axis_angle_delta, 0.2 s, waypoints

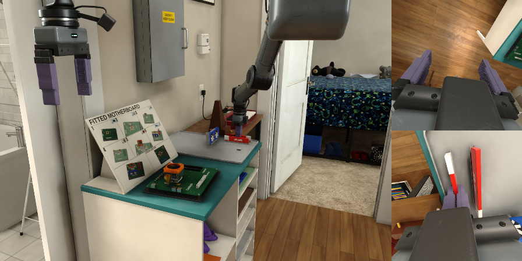R 232 -677 812, 0 0 -100, 19 98 0, 7. L 450 419 1219, 0 0 -100, 0 -100 0, 94. Base. Camera 65 946 1321, 23 -93 -28, -97 -24 0

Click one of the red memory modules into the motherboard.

right position: 0.0 0.0 0.0; gripper: 0.0
base: 0.0 0.0 0.0
